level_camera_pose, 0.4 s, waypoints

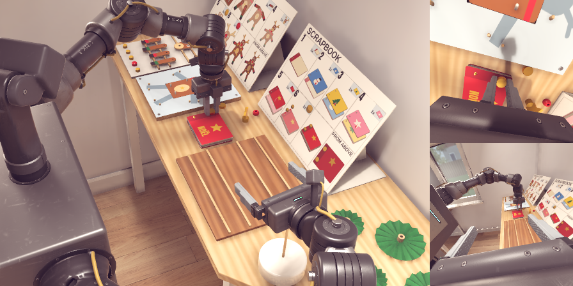R 108 758 720, -44 19 88, 89 -3 45, 110. L -1 1046 1286, 0 100 0, 91 0 41, 20. Camera 1078, 1 68 74, 100 -1 0
R527690430456519588589497545110 L500762572500600500591500541020

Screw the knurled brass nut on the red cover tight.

L500762572500600500591500459018
